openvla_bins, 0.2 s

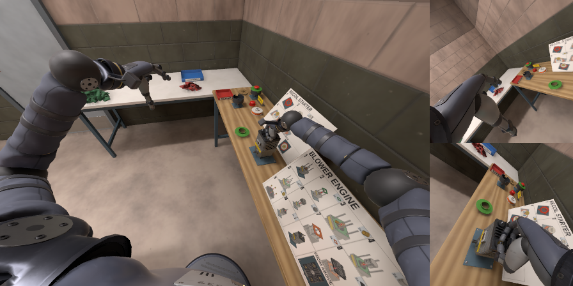R 278 -27 750, 1 69 72, 5 -72 69, 0, tips 19 35 106, 20 55 108, 7 45 70, -10 41 62, -22 41 56. L -189 -175 484, 17 29 94, -32 92 -23, 96, tips 15 13 123, 24 -106 124, 6 -106 126, -10 -40 66, -22 -39 60. Base. Camera 1556, 0 -69 -72

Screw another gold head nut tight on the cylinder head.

128 128 128 128 128 128 13 128 127 128 128 131 128 128 128 128 128 128 128 128 128 128 128 128 128 128 128 128 255 128 128 128 128 128 128 128 128 128 128 128 128 128 128 128 128 128 128
